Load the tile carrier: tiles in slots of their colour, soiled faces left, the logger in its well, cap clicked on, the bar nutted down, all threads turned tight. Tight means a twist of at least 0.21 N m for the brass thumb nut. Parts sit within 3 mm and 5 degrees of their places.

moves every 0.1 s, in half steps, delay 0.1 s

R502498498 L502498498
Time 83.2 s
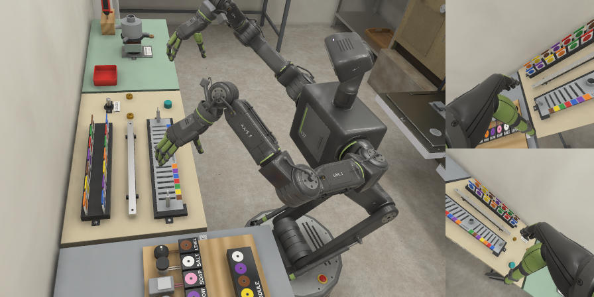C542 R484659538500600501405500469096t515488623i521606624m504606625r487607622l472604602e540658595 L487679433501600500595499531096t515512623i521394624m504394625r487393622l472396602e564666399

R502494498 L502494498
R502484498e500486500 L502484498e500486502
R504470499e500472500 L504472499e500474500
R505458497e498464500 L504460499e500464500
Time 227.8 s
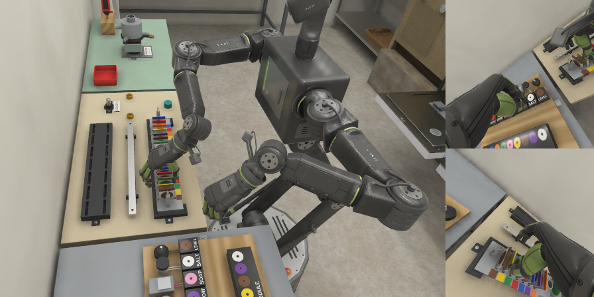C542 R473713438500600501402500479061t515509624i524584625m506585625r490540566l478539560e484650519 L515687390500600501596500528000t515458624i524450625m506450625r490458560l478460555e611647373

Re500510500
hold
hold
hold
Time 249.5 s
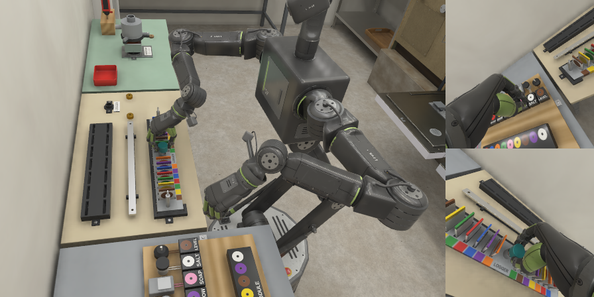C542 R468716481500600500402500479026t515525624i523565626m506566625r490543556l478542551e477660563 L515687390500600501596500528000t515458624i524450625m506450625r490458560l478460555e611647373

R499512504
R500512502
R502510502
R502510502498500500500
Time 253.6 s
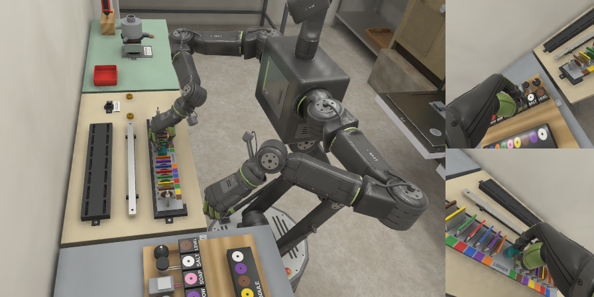C542 R468716482499600500402499479007t515533624i524554626m506557625r490541566l479539560e477659563 L515687390500600501596500528000t515458624i524450625m506450625r490458560l478460555e611647373

R502506502t500504500m500495500
R502506502t500505500m500496500
R502510502t500501500m500499500
R501516504t501507497i499497499m500498498r500500499l500500499
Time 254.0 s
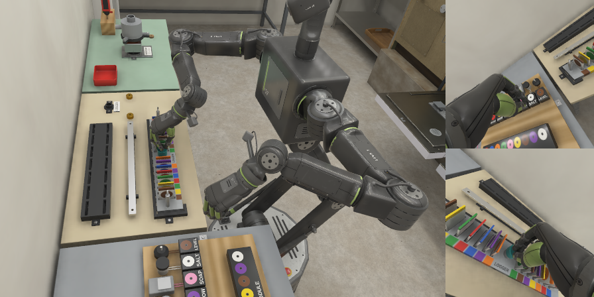C542 R468717482499600500402499479000t515537625i524550625m506551625r490541566l479539560e477660563 L515686390500600501596500528000t515458624i524450625m506450625r490458560l478460555e611647373

R499522504r500500498l500500498
R499528504t501509497i499497499m500497499
R501528506t501509498i499497499r500500498l501500498
hold
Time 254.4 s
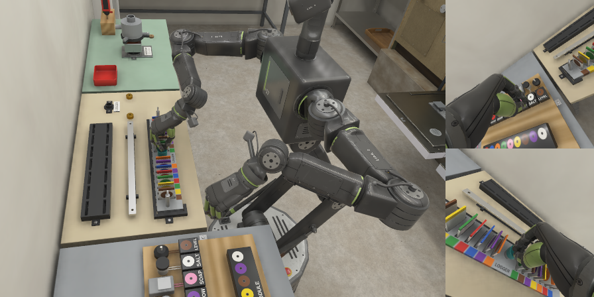C542 R468717481498600499402498479000t515539623i523549625m506549624r490540564l478539558e477661563 L515686390499600501596500528000t515458624i524450625m506450625r490458560l478460555e611647373

Rt501511497i499495498m499497498r500500498
hold
Rt502512496i499495498m499496498r500501498l500501499
R497532505t502512496i499495498
R497538505t502513495i498494498m500495498l500500499
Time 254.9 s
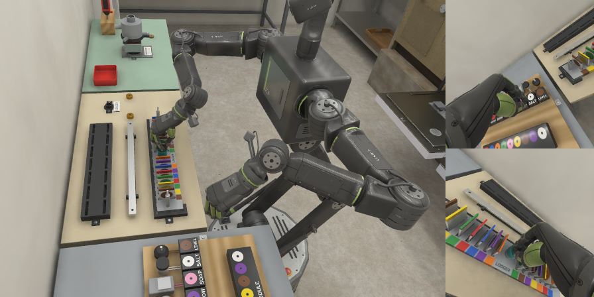C542 R469717481499600499402499479000t514540623i523548625m505549624r490541562l479540556e477661563 L515686390499600501596500528000t515458624i524450625m506450625r490458560l478460555e611647373

R496544507t503514495r500500499l500500499
R496548507t503515494i498494497m500494497
Rt503516494i498494497
R496546507t504517493i498493496m499493496r500501499l500500499
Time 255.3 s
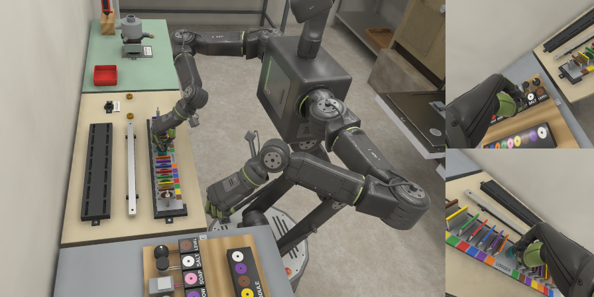C542 R469717481498600498402498479000t514541623i523548625m506548624r490541561l478540555e477661563 L516686390499600500596501528000t515458624i524450625m506450625r490458560l478460555e610647373

R494502501500500500500t504519493
hold
Rt504519492i498491496m500492495r500500499
Rt504520491l501501499
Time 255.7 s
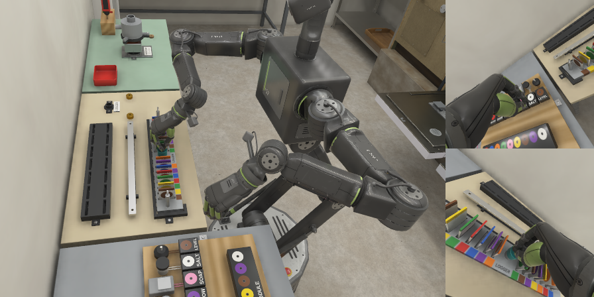C542 R468717481499600498402498479000t514543623i523548624m505548624r490542560l478540554e477661563 L514687390500600501596500528000t515458624i524450625m506450625r490458560l478460555e610647373

Ri497490496m501491495r500500499
R504500503t504520491
R503496505502500498500t504520490i496490495r500500499l500500499
R505490507t504521489m502492495
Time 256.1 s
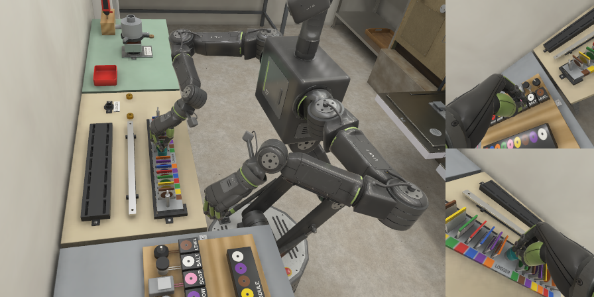C542 R468717481498600498402498479000t514546622i524548625m503546623r490542559l479541553e477661563 L515686390500600501596500528000t515458624i524450625m506450625r490458560l478460555e611647373

R505486507502502498500i495488494r500501499
R503486507t504520489m501492495
Rt504521489i495488494r500501499
R501494504t504521488i495486493m500491494l500501499
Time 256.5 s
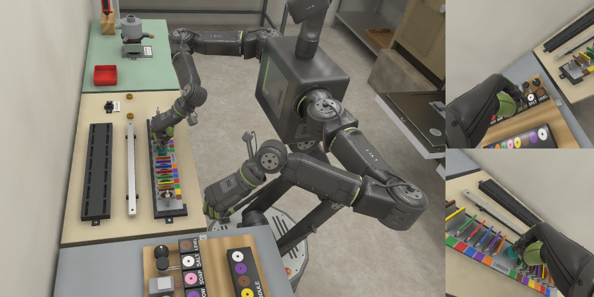C542 R468715482499600500402499480000t515548621i524548625m505545622r490543558l478541552e477659563 L515687390500600501596500528000t515458624i524450625m506450625r490458560l478460555e611647373

R502496502t502516492i496489495m499493496r499501498l500501498
Rt500507496i498493497m499498499r499501498
Rt498499499i499498499m499502501r499501498l500501498
Rt497494501i500499500m499504503
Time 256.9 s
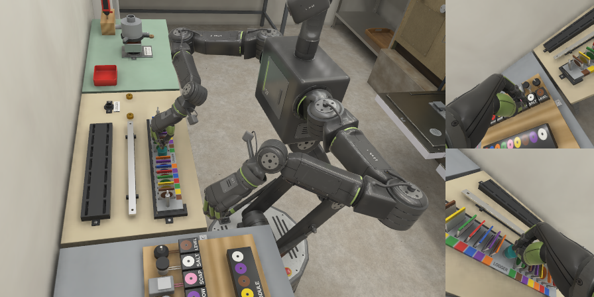C542 R468715482499600500402499480000t517548621i525551625m506545622r490544556l478542551e477659563 L515686390500600501596500528000t515458624i524450625m506450625r490458560l478460555e611647373

R500500502t498492501i501502501m499507503l501500500
R500502500t498484502i502510502m500516504r500500503l501498503
R500502500t498475502i502520502m500526504r501497508l501498505
R500498500t499477502i500520501m500521501r501497509l501497509
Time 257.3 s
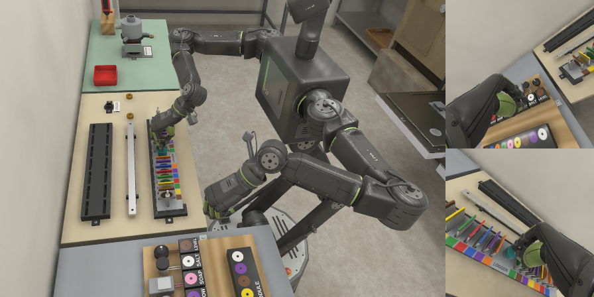C542 R468715482499600500402499480000t515541622i526554626m505552625r489544556l478542551e477659563 L515686390500600501596500528000t515458624i524450625m506450625r490458560l478460555e611647373

Rt500486501i500515499m500513499
R502494502t500495500i498507498m501506499r500499503
Rt500499500r500500502
R502498502i498500499r500500501
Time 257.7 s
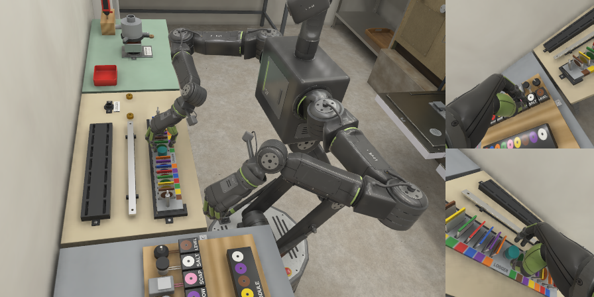C542 R468715482499600500402500480040t514519624i526574626m505574626r490541565l479539559e477659563 L515687390500600501596500528000t515458624i524450625m506450625r490458560l478460555e611647373

R502502502t501500501m500499500
R502504502
R502506502t501501501
R502510502m501500499
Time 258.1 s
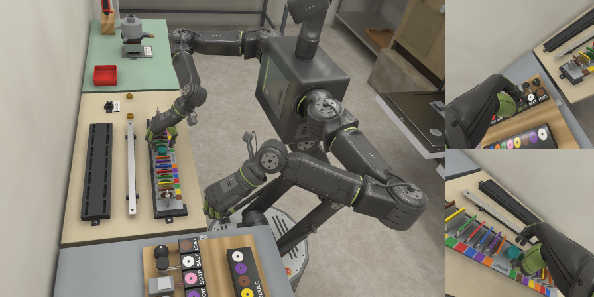C542 R468715482499600500402499480041t515519624i524574625m506574626r490541566l479539560e477659563 L515687390500600501596500528000t515458624i524450625m506450625r490458560l478460555e611647373

R502514502
R502518502
R502518502
R502514502
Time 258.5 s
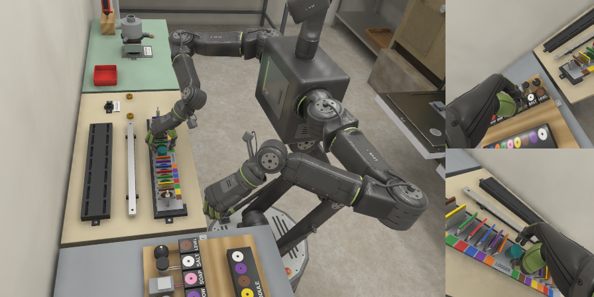C542 R468719482499600500402500480040t515520625i524574625m507574625r490541566l479539560e477661562 L515687390500600501596500528000t515458624i524450625m506450625r490458560l478460555e611647373

R502510502
hold
hold
hold
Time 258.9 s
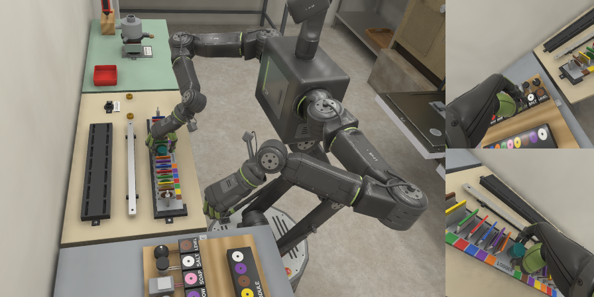C542 R468722482499600500402500480040t515520625i524574625m507574625r490541566l479539560e478662562 L515687390500600501596500528000t515458624i524450625m506450625r490458560l478460555e611647373

R500498502t500506500i500495500m500496500
hold
Rt500506500i500495500m500496500
Rt500505500i499494500m500496500
Rt500500499i499497500m500495500
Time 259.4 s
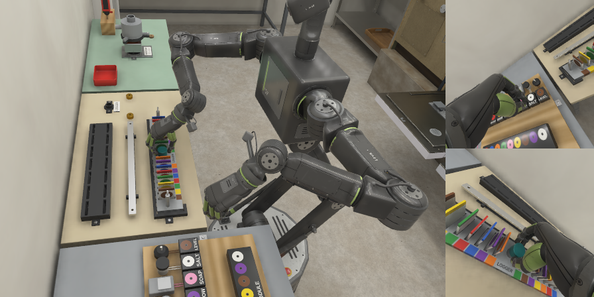C542 R468722482499600500402499480030t515525625i524570626m507570625r490541566l479539560e478662562 L515687390500600501596500528000t515458624i524450625m506450625r490458560l478460555e611647373

Rt500503499m500499500
Rt500504499i500499499r500500498l500500498
Rm500501499
R503496505r500500498
R502494502
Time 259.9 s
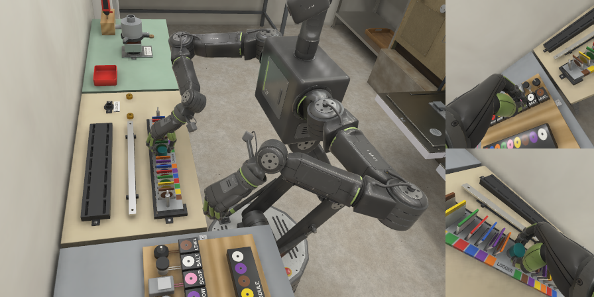C542 R468722482499600500402499480029t515526624i524569625m507570625r490541564l479539558e478662562 L515687390500600501596500528000t515458624i524450625m506450625r490458560l478460555e611647373

R500492502t500502500m499498500r500500499l500501499
R502490502
R502488502
R502490502
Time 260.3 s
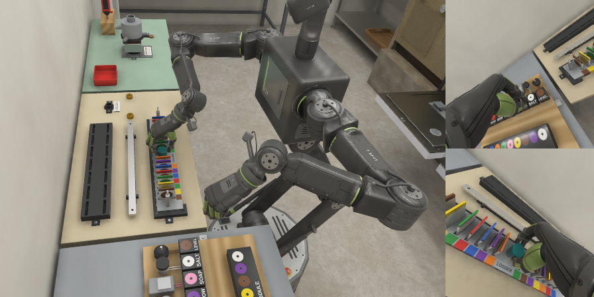C542 R468720482499600500402499480029t515526625i524570625m506570625r490541563l479540557e477662562 L515687390500600501596500528000t515458624i524450625m506450625r490458560l478460555e611647373

R502490502
R502490502
hold
hold
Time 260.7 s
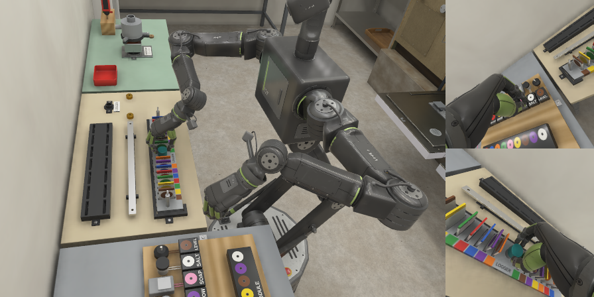C542 R468719482499600500402499480029t515525625i524570625m506570625r490541563l479540557e477661562 L515687390500600501596500528000t515458624i524450625m506450625r490458560l478460555e611647373

hold
R502496502t500501500m500499500
R502494502t499500500i500501500m500501500
Rt500498500i500502500m500502500
R502488502t500496500i500505500m500505500
R502456500t500489500i500510500m500510500r500500501l500500501
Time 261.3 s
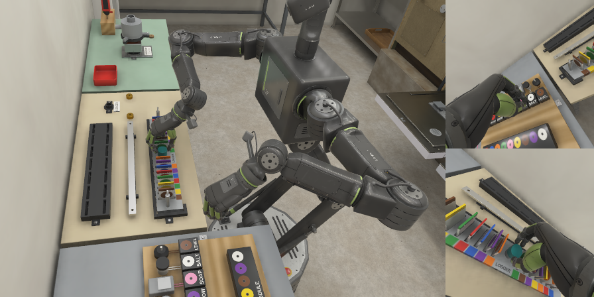C542 R468718482499600500402500480032t515524625i524571625m506571625r490541563l479540557e477661562 L515687390500600501596500528000t515458624i524450625m506450625r490458560l478460555e611647373

R502426490t500485500i500512500m500512500r500500502
R504438450l500500502
R506468407r500500502
R506490385t500498500
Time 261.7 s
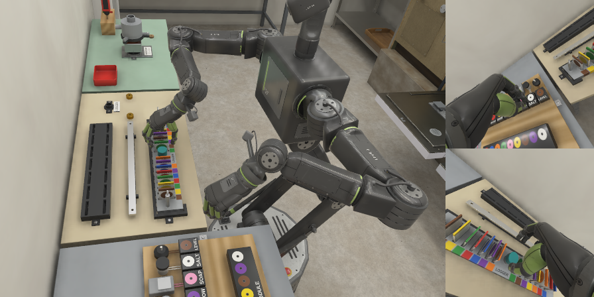C542 R469707474499600500402499480059t515510625i524583625m506584626r490540565l478540558e476655558 L515686390500600500596500528000t515458624i524450625m506450625r490458560l478460555e611647373

R508502387l501499501
R506522420
R505538456
R503530484
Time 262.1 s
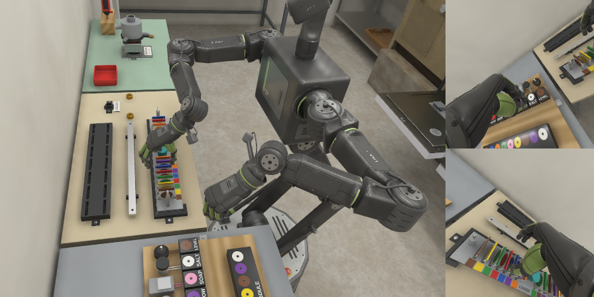C542 R470710452500600501402500480060t515509625i524584625m506584625r491540566l479539560e479655535 L515687390500600501596500528000t515458624i524450625m506450625r490458560l478460555e611647373

R500514500
R499506504
R502502502
hold
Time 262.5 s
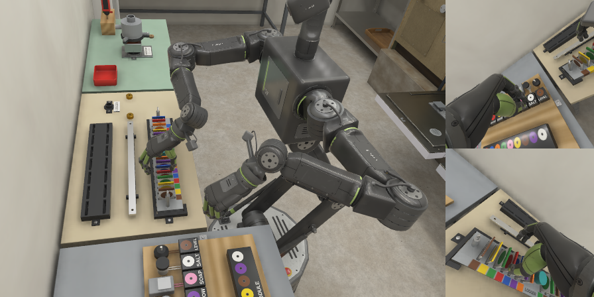C542 R470713451499600500402499480060t515509625i524584625m506584625r491540566l479539560e479658533 L515686390500600500596500528000t515458624i524450625m506450625r490458560l478460555e611647373

hold
hold
hold
R502506502500498500500
R502514502
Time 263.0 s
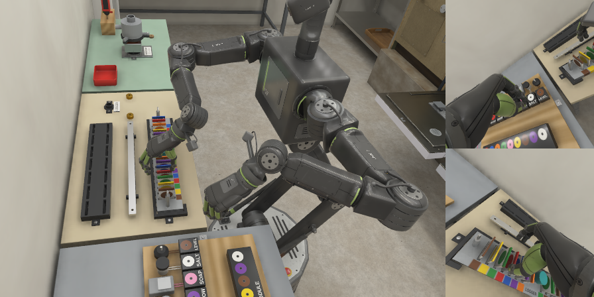C542 R470713451499600500402499480060t515509625i524584625m506584625r491540566l479539560e480658532 L515687390500600501596500528000t515458624i524450625m506450625r490458560l478460555e611647373

R502514502
R502512502
R502508500
hold
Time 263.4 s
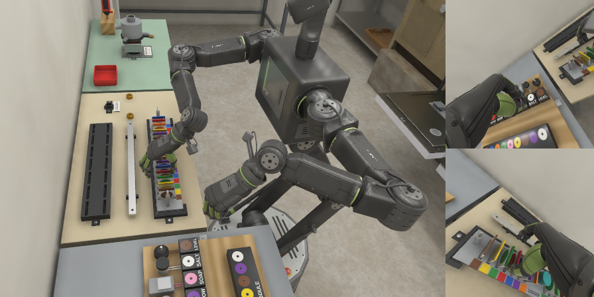C542 R470717451499600500402500479060t515509625i524584625m506584625r491540566l479539560e480660532 L515687390500600501596500528000t515458624i524450625m506450625r490458560l478460555e611647373

R502500500
R502502498
hold
R502500500
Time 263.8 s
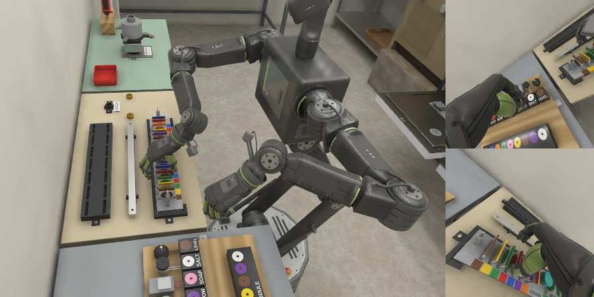C542 R470718450499600500402499479060t515509625i524584625m506584625r491540566l479539560e480660532 L515687390500600501596500528000t515458624i524450625m506450625r490458560l478460555e611647373

R502500500
R502500502
hold
R502496502
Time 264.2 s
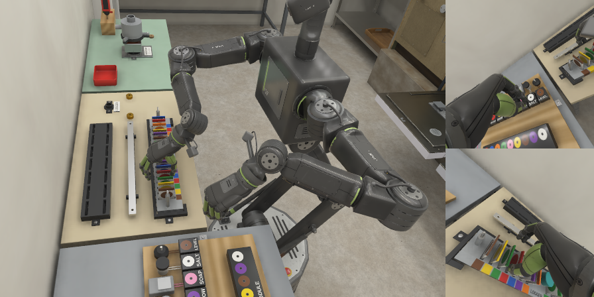C542 R470718450499600500402499479060t515509625i524584625m506584625r491540566l479539560e480660531 L515687390500600501596500528000t515458624i524450625m506450625r490458560l478460555e611647373

R502494502
hold
R501496504
R501494504e500504500
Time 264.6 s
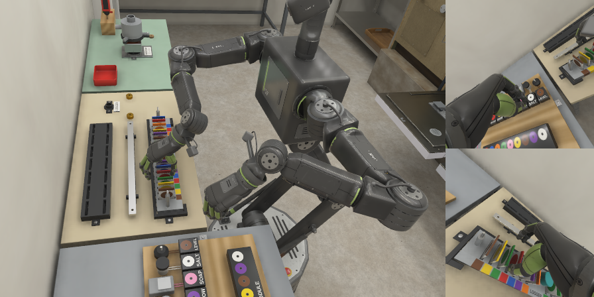C542 R470717450499600500402499479060t515509625i524584625m506584625r491540566l479539560e480660531 L515687390500600501596500528000t515458624i524450625m506450625r490458560l478460555e611647373

R502490502e500502498
R502486502e500498498
R502482502
R502482502
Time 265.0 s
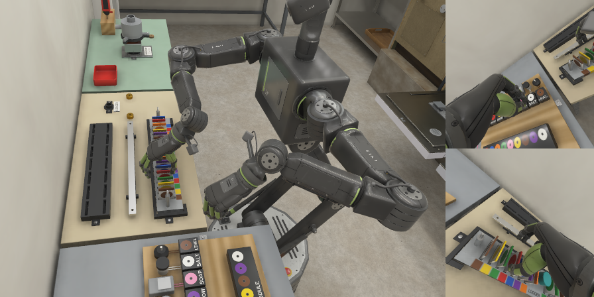C542 R470715450499600500402499479060t515509625i524584625m506584625r491540566l479539560e480660532 L515686390500600501596500528000t515458624i524450625m506450625r490458560l478460555e611647373

R502486502
R502490502
hold
hold
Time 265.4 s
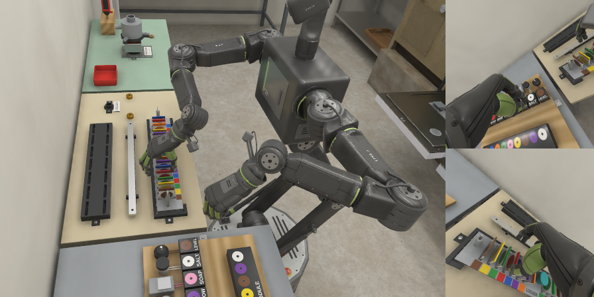C542 R470713450499600500402499479060t515509625i524584625m506584625r491540566l479539560e480659532 L515687390500600501596500528000t515458624i524450625m506450625r490458560l478460555e611647373

hold
R495494527
R490490549
R494494540
R499500516
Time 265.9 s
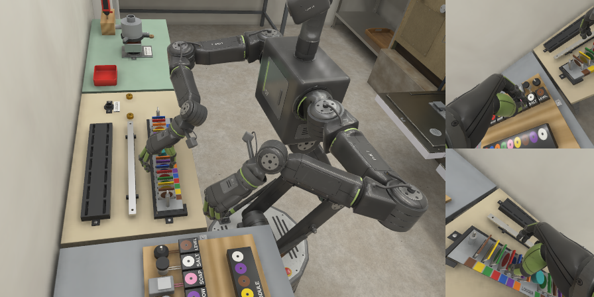C542 R469712455499600500402499479060t515509625i524584625m506584625r491540566l479539560e478658537 L515687390500600501596500528000t515458624i524450625m506450625r490458560l478460555e611647373

R502504502
R502504500
hold
hold
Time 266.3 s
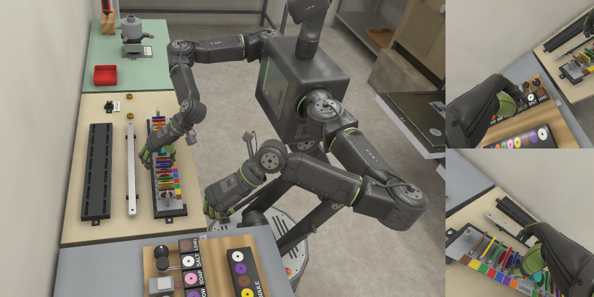C542 R469713457499600500402499479060t515509625i524584625m506584625r491540566l479539560e478658538 L515687390500600501596500528000t515458624i524450625m506450625r490458560l478460555e611647373

hold
hold
R502504502500502500500
R502512502
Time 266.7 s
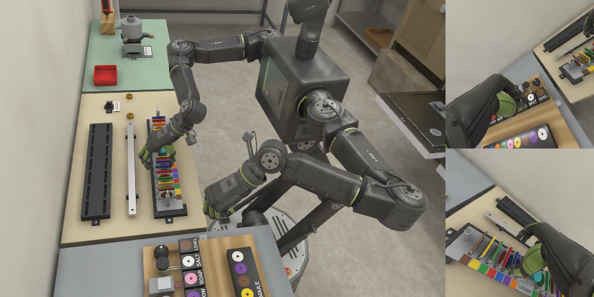C542 R469713457499600500402499479060t515509625i524584625m506584625r491540566l479539560e478658539 L515687390500600501596500528000t515458624i524450625m506450625r490458560l478460555e611647373

R502514502
R502510502
R502506502
R502504500
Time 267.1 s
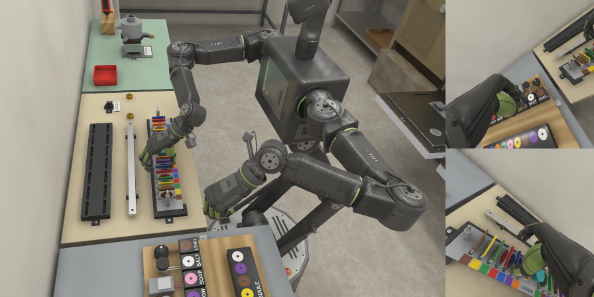C542 R469716457499600501402500480060t515509625i524584625m506584625r491540566l479539560e478660538 L515687390500600501596500528000t515458624i524450625m506450625r490458560l478460555e611647373

R502502500
R502502500
R502502500
R502500500
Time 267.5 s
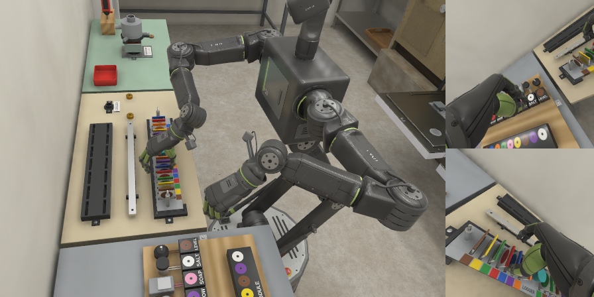C542 R469717456499600501402500480060t515509625i524584625m506584625r491540566l479539560e478660538 L515687390500600501596500528000t515458624i524450625m506450625r490458560l478460555e611647373

R502500500
hold
hold
R502496502
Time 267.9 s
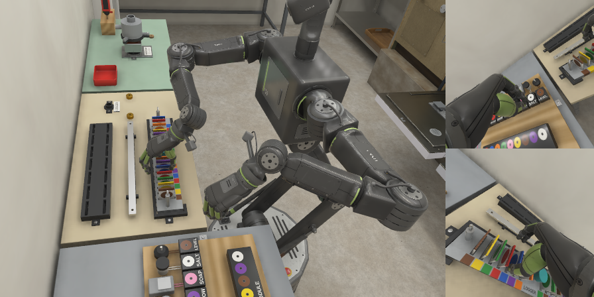C542 R469718456499600501402500480060t515509625i524584625m506584625r491540566l479539560e479661537 L515687390500600501596500528000t515458624i524450625m506450625r490458560l478460555e611647373

hold
R501494504
R501494504
R500494502
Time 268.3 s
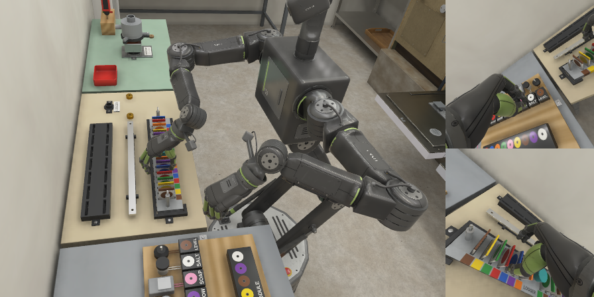C542 R469717456499600501402500480060t515509625i524584625m506584625r491540566l479539560e479660537 L515687390500600501596500528000t515458624i524450625m506450625r490458560l478460555e611647373

R502490502
R502486502
R501484504
R501482504
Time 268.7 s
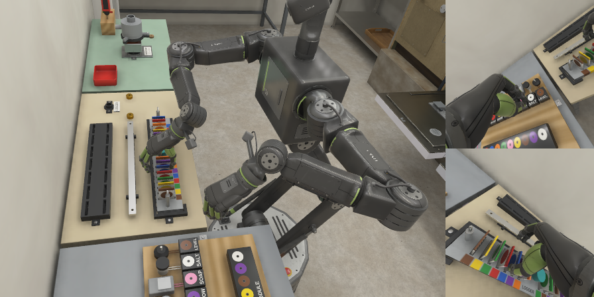C542 R469716456499600501402500480060t515509625i524584625m506584625r491540566l479539560e478659537 L515687390500600501596500528000t515458624i524450625m506450625r490458560l478460555e611647373

R502484502
hold
R502496502
hold
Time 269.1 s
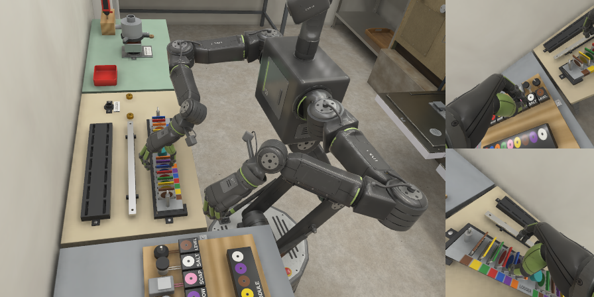C542 R469713456499600501402499480060t515509625i524584625m506584625r491540566l479539560e478658538 L515687390500600501596500528000t515458624i524450625m506450625r490458560l478460555e611647373

hold
R497492526
R493490547
R493494537
R499502514
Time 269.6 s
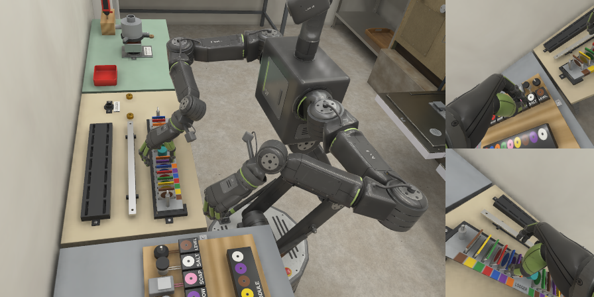C542 R468712461499600501402499480060t515509625i524584625m506584625r491540566l479539560e477657543 L515687390500600501596500528000t515458624i524450625m506450625r490458560l478460555e611647373

R502504500
R502504498
hold
hold
